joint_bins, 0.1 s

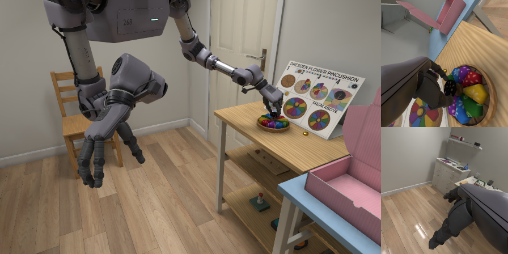R joints -11 -8 130 -51 -93 81, 340 -371 254, 34 -12 -93, -6 -99 10, 96, tips 15 -12 123, 26 105 124, 5 106 125, -16 106 122, -40 102 103. L joints -20 41 96 29 -29 -19, 414 518 78, 22 33 -92, -92 38 -8, 24, tips 15 -19 124, 23 -72 126, 5 -45 65, -12 -42 57, -28 -40 52. Torso joints 741. Base. Camera 706 -634 566, -51 73 -45, 83 56 -1

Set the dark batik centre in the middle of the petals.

128 128 128 128 128 128 255 128 128 128 128 128 128 128 128 128 128 128 128 128 128 128 129 126 126 129 129 125 25 128 128 128 128 128 128 128 128 128 128 128 128 128 128 128 128 128 128 128
